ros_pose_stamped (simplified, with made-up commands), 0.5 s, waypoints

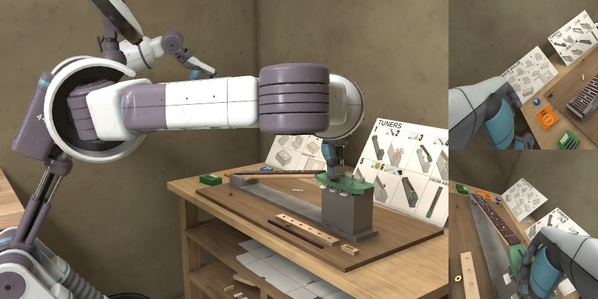R 715 -168 173, 4 5 -100, 64 76 6, 0, tips 24 43 134, 27 70 136, 9 56 79. L 561 517 352, 1 0 -100, -100 0 -1, 42, tips 22 -16 147, 21 -101 148, 9 -55 93. Base. Camera -19 -1274 566, 33 92 -23, 94 -35 -4
right_pose: {position: {x: 0.7147, y: -0.1683, z: 0.1732}, orientation: {x: 0.343, y: 0.939, z: 0.030, w: 0.010}}
right_gripper: {position: 0.0000}
right_thumb: {thumb_x: 0.0239, thumb_y: 0.0427, thumb_z: 0.1336}
right_index: {index_x: 0.0271, index_y: 0.0701, index_z: 0.1358}
right_middle: {middle_x: 0.0089, middle_y: 0.0560, middle_z: 0.0786}
left_pose: {position: {x: 0.5610, y: 0.5171, z: 0.3518}, orientation: {x: -0.708, y: 0.707, z: -0.003, w: 0.001}}
left_gripper: {position: 0.0416}
left_thumb: {thumb_x: 0.0218, thumb_y: -0.0156, thumb_z: 0.1468}
left_index: {index_x: 0.0215, index_y: -0.1006, index_z: 0.1484}
left_middle: {middle_x: 0.0089, middle_y: -0.0546, middle_z: 0.0928}
base: {forward: 0.0000, left: 0.0000, turn_left: 0.000}

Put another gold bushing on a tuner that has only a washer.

right_pose: {position: {x: 0.7132, y: -0.1702, z: 0.1713}, orientation: {x: 0.603, y: 0.797, z: 0.024, w: 0.023}}
right_thumb: {thumb_x: 0.0252, thumb_y: 0.0492, thumb_z: 0.1308}
right_index: {index_x: 0.0282, index_y: 0.0635, index_z: 0.1322}
right_middle: {middle_x: 0.0088, middle_y: 0.0560, middle_z: 0.0785}
left_pose: {position: {x: 0.5616, y: 0.5171, z: 0.3515}, orientation: {x: -0.708, y: 0.707, z: -0.003, w: 0.001}}
left_thumb: {thumb_x: 0.0209, thumb_y: -0.0164, thumb_z: 0.1466}
left_index: {index_x: 0.0214, index_y: -0.1005, index_z: 0.1484}
left_middle: {middle_x: 0.0089, middle_y: -0.0546, middle_z: 0.0923}
